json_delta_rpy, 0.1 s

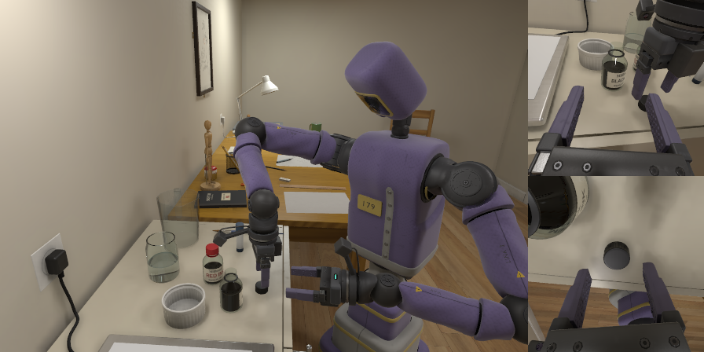R 339 -140 848, 1 0 -100, -51 -86 -1, 52. L 347 -33 892, 58 -81 -8, -81 -58 0, 63. Camera 770 337 1323, -63 -70 -34, -75 67 2

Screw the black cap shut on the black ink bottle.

{"right": {"position": {"x": -0.8, "y": 0.3, "z": -0.7}}}
